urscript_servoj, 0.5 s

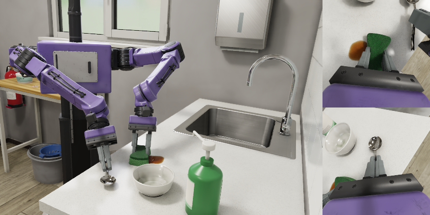R joints 96 -14 51 48 61 45 77, 708 103 938, 73 13 -67, 1 -99 -17, 5. L joints 110 44 53 92 77 52 16, 628 225 939, 41 -13 -90, -32 -95 -1, 35. Torso joints 774. Camera 1435 57 1348, -92 27 -29, 26 96 5
servoj([1.6794, -0.2445, 0.8854, 0.8327, 1.0615, 0.7925, 1.3518]) # right
rq_move(241) # right
servoj([1.9224, 0.7708, 0.9188, 1.6069, 1.3495, 0.8998, 0.2793]) # left
rq_move(159) # left
set_torso([0.774])

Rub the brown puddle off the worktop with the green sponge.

servoj([1.6779, -0.2475, 0.8858, 0.8275, 1.0628, 0.7931, 1.3487]) # right
rq_move(254) # right
servoj([1.8594, 0.8338, 0.9468, 1.4245, 1.4941, 0.8979, -0.0182]) # left
rq_move(164) # left
